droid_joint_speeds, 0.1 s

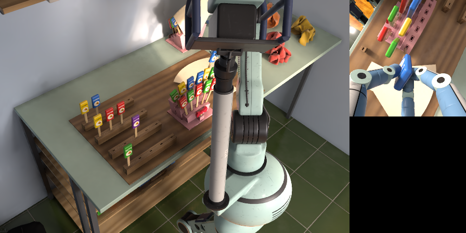R joints 45 31 78 23 88 -52, 393 -281 261, -4 46 -89, 100 3 -3, 6, tips 0 -19 146, 5 4 146, -6 4 146. Torso joints 271. Base. Camera -436 800 1242, 48 -50 -73, -67 -74 6

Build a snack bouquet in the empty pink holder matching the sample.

[-0.05, -0.02, 0.05, 0.01, -0.05, 0.03, 0.97, 0.000, 0.000, 0.000, 0.000, 0.000, 0.000, 0.000, 0.000, 0.000, 0.000, 0.000, 0.000, 0.00]
